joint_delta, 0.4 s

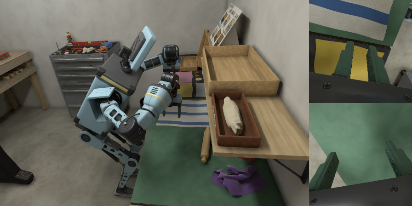R joints 131 55 -66 112 105 -115 -20, 455 -284 185, 0 1 -100, 99 -16 0, 74. L joints 131 32 -63 113 107 -115 -7, 432 136 194, 1 1 -100, -100 4 -1, 22. Torso joints 267. Base. Camera 541 -1221 833, -16 84 -52, 99 13 -8

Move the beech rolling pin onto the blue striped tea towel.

R523519453514476541482496 L506514483514504517499500 T498 B500500500
